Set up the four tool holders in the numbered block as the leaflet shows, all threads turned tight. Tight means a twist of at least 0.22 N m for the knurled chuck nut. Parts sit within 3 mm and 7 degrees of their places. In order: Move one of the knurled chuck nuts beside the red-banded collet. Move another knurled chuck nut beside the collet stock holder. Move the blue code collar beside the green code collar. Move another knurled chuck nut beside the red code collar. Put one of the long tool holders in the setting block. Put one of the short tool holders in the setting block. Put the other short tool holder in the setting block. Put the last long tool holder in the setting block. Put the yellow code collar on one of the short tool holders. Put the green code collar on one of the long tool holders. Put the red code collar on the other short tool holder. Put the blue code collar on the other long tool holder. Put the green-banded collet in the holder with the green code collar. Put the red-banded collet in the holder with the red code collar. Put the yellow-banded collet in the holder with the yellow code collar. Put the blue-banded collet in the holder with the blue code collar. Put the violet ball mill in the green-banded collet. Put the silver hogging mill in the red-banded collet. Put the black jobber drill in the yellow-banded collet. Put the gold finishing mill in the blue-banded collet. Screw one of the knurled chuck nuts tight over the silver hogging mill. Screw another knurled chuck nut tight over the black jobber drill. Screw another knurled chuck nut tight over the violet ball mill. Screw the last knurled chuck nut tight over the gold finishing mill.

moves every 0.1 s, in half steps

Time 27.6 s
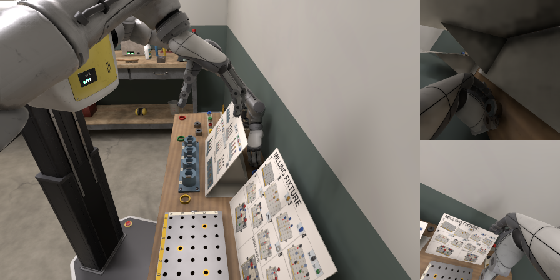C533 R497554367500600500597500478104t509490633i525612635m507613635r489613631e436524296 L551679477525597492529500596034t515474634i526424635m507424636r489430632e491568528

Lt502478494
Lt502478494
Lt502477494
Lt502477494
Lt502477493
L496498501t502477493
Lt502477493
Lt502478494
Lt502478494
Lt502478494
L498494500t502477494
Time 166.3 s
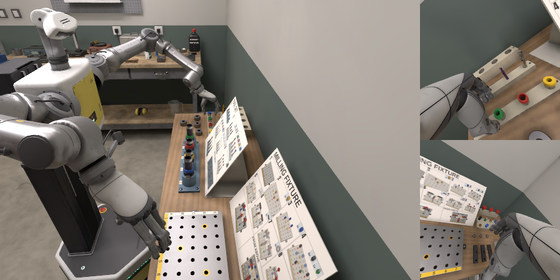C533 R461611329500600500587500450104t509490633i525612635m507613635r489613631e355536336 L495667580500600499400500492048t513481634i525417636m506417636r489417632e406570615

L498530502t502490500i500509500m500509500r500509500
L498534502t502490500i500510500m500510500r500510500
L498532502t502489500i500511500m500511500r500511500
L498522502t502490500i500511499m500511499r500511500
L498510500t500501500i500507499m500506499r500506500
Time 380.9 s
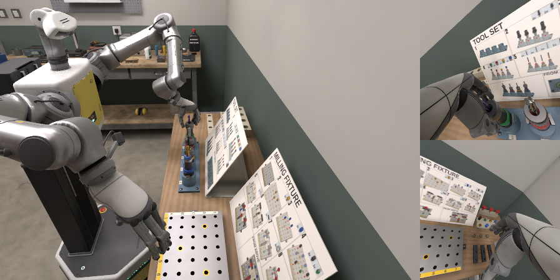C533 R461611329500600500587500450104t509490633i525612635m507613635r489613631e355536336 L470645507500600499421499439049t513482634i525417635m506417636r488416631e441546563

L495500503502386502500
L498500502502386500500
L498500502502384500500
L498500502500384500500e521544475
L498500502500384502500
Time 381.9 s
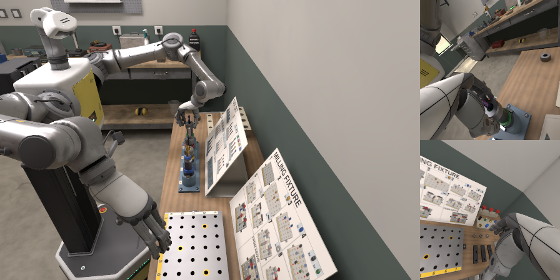C533 R461611329500600500587500450104t509490633i525612635m507613635r489613631e355536336 L470646507500600501592500460049t513482634i525417635m506417636r488416631e449566558

L498500502498384500500
L498500502498384500500
L499498504498384498500e460504588
L497498504496384497500
L498498502496384497500
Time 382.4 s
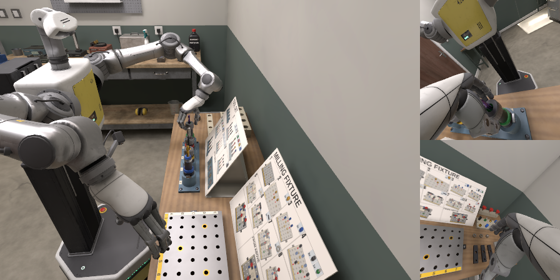C533 R461611329500600500587500450104t509490633i525612635m507613635r489613631e355536336 L470646507500600502581499559049t513482634i525417635m506417636r488416631e441569579

L498498502496384499500e441482581
L500498502496384499500
L498498502496384497500
L498498502498384498500
L498496500498384498500
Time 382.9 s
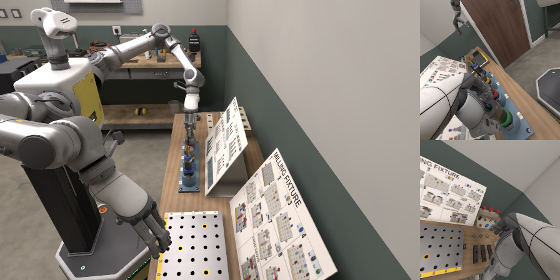C533 R461611330500600500587500450104t509490633i525612635m507613635r489613631e355536336 L470646507499600502489498599049t513482634i525417635m506417636r488416631e427558594

L498494500498406498500
L498492502497450495500
hold
hold
L499500504500500500500
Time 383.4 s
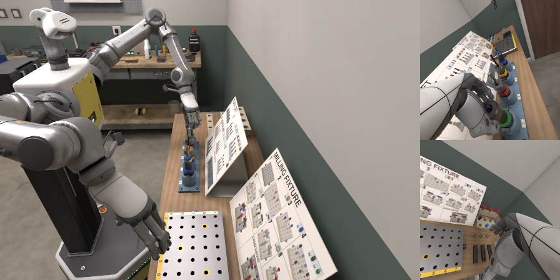C533 R461611329500600500587500450104t509490633i525612635m507613635r489613631e356536336 L470646507500600500448500586049t513482634i525417635m506417636r488416631e424542588

L498498502
hold
hold
L498500502500502500500t500498500i500502500m500502500r500501500
L497500504500504500500t501494500i500505500m500506499r500505500
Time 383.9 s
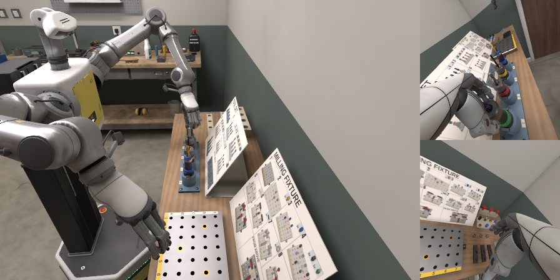C533 R461611329500600500587500450104t509490633i525612635m507613635r489613631e355536336 L470646506499600500449500586048t513481634i525417635m506417636r488416631e425542588

Lt501491500i500508500m500509499r500508500
L498498502500510500500t502490500i500510500m500510500r500510500
L496500499500546500500t500501500i500504500
L498500500500586500500t501489498i499504499m500501499r500503500
L499500506500608500500t502475493i499508497m500502497e529614521
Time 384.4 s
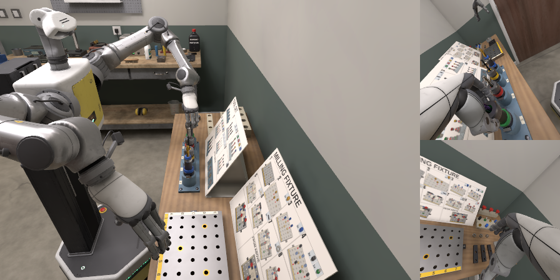C533 R461611329500600500587500450104t509490633i525612635m507613635r489613631e355536336 L470646506500600501479499598036t514478634i525426636m506425636r489427631e426556595

L499500504498614500500t503466490i498513496m500505497
L500500498498616502500t503471490i498516495m500508497
L499498496500618502500t502471491i498519495m500511497r500502500
L498498498500618500500t502472491
L496498497500616500500t502471491e562510403
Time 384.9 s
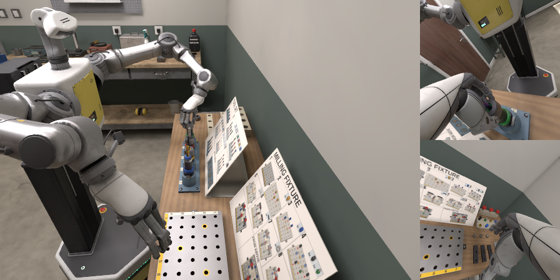C533 R461611330500600500587500450104t509490633i525612635m507613635r489613631e355536336 L470646507501600500574500568033t515474634i525424635m506424635r489429631e439571583

L496498497502616500500t502471491
L496498497502616500500t502470490
L496498497502618500500t502470490
L496498499502618500500t502471491
L496498499502616498500t502471491e520470424
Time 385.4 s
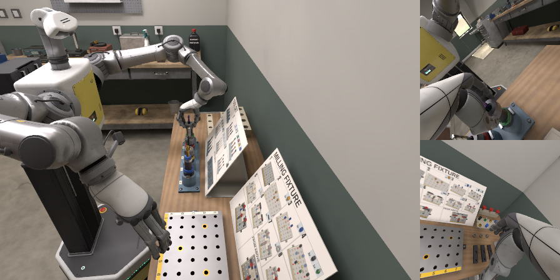C533 R461611329500600500587500450104t509490633i525612635m507613635r489613631e355536336 L470646507500600499596499471033t515474634i525424635m506424635r489429631e449569562

L496498499502616498500t502471491
L496498499502616498500t502471491
L496498499502618500500t502471491
L496498499502618500500t502471491
L498498502502616498500t502471491e487450492
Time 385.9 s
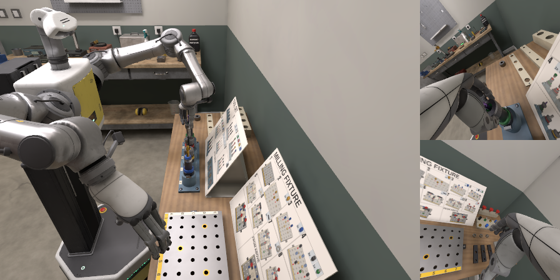C533 R461611329500600500587500450104t509490633i525612635m507613635r489613631e355536336 L470646507500600499522499403033t515474634i525424635m506424635r489429631e449559552

L498498502500618498500t502471491
L496498501500618500500t502471491
L496498501500616500500t502471491
L496498501500614498500t502471491
L496498501500602498500t502471491
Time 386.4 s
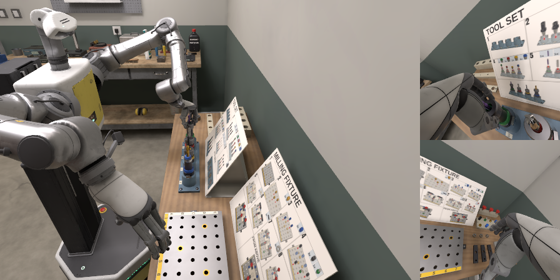C533 R461611329500600500587500450104t509490633i525612635m507613635r489613631e355536336 L470646506500600500427499431033t515474634i525424635m506424635r489429631e443549561

L497496504500586500500t501471491e468480557
L497496504500576500500t501471491
L498498502500574500500t501471491
L497498504498574500500t501471491
L497496504498576500500t501471491e459492560
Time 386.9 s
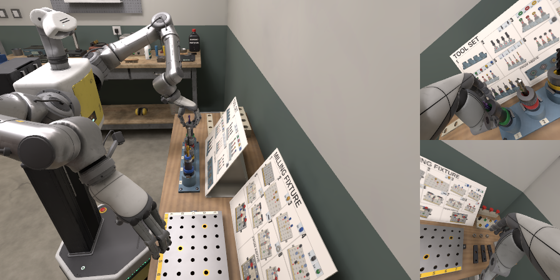C533 R461611329500600500587500450104t509490633i525612635m507613635r489613631e355536336 L470646506499600500400499495033t515473634i525424635m505424635r489429631e435546577

L497498504498576500500t501471491
L498498502498576500500t501471491
L496498501498576500500t501472491
L496498501498572500500t501472491e477470506
L498498500498550500500t500472491
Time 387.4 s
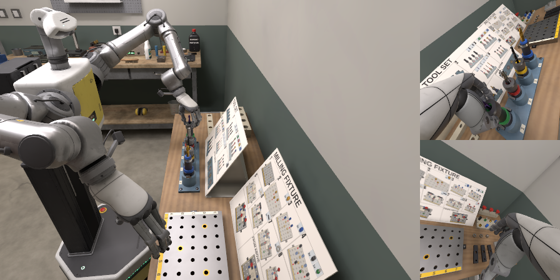C533 R461611330500600500587500450104t509490633i525612635m507613635r489613631e356536336 L470646507499600501418499557033t515473634i525424635m505423635r489429631e426542586

L500496502498522500500t500472491m502512496
L499498504t500472491
Lt500472491i498515496m501513496
Lt500472491
L498500502500500500500t500472491
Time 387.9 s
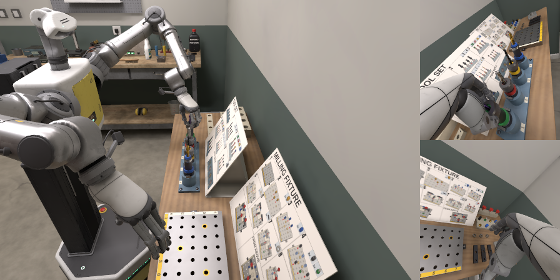C533 R461611329500600500587500450104t509490633i525612635m507613635r489613631e355536336 L470646506499600500423499564032t515473634i525426635m505422636r489429631e426540585

Lt500472491m501513495
Lt500472491i498515495
Lt499472491
L498498502500500500500t499472491
Lt499472491
Lt499472491
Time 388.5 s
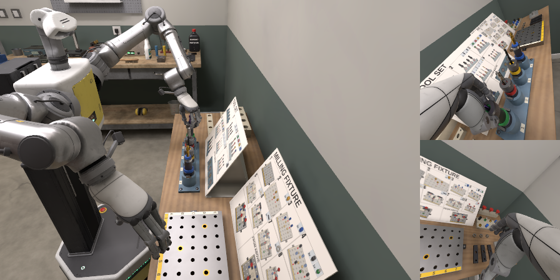C533 R461611329500600500587500450104t509490633i525612635m507613635r489613631e355536336 L470646506499600500422499563032t515473634i525427635m505423635r489429631e426541585

Lt499472491
Lt499472491
Lt499486496i499507498m501507498
L499498504t500499500i500501500m500501500
Lt500501500i500499500m500499500r500499500
hold
L499500504500496500500t500500499i500499500m500499500r500498500
L499500504500486500500m500499500r500498500
